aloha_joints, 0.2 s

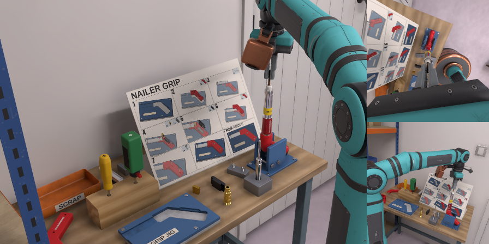R joints -37 -6 94 0 92 -152, 481 320 1078, 0 0 -100, 16 -99 0, 5. Base. Camera -683 -73 1615, 75 44 -49, 48 -87 -4
[-0.650, -0.110, 1.639, 0.003, 1.612, -2.654, 0.05, 0.000, 0.000, 0.000]

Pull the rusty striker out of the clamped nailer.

[-0.649, -0.089, 1.491, 0.003, 1.737, -2.654, 0.00, 0.000, 0.000, 0.000]
